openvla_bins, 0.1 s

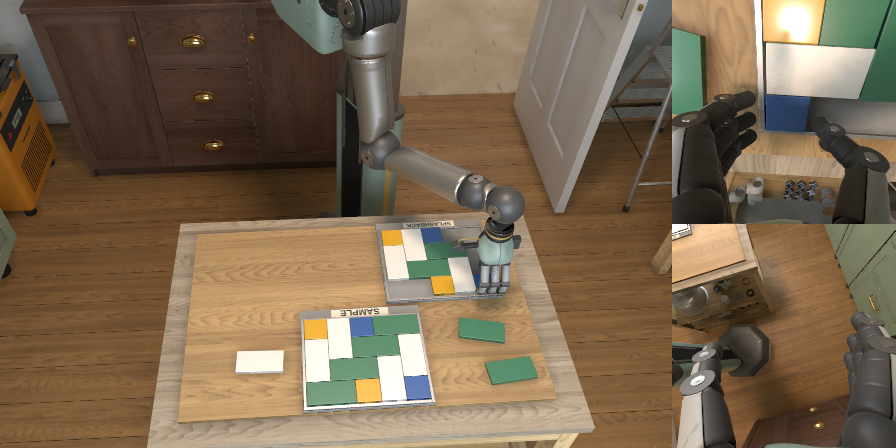R -469 -699 1598, -9 98 20, -99 -12 12, 126, tips 0 -75 145, 23 74 147, 0 74 147, -23 74 147. L 347 120 1452, 0 68 73, -4 -73 68, 57, tips 0 38 145, 23 -37 146, 0 -37 146, -23 -37 147. Base. Camera 2063, 0 -66 -75

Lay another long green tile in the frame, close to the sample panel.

128 128 128 128 128 128 255 128 128 128 128 128 128 128 128 128 128 128 128 124 142 114 125 135 130 118 128 128 128 128 128 128 128 128 128 128 128 128 128 128 128
